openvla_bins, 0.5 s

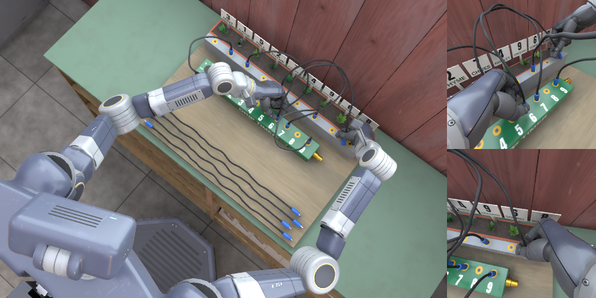R 343 -44 1324, -52 -2 85, 70 -58 42, 0, tips 14 44 125, 16 53 126, 6 44 67, -10 40 59, -21 40 53. L 165 -108 1356, 32 63 70, -86 51 -6, 5, tips 15 -32 124, 16 -61 125, 6 -43 74, -10 -40 66, -22 -39 59. Base. Camera 1363, 1 -28 -96

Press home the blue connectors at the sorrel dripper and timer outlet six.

132 133 126 132 131 124 0 128 128 128 128 128 128 128 129 126 128 129 127 128 129 126 128 128 128 128 128 128 13 128 128 128 128 128 128 127 128 128 128 128 128 128 128 128 128 128 128
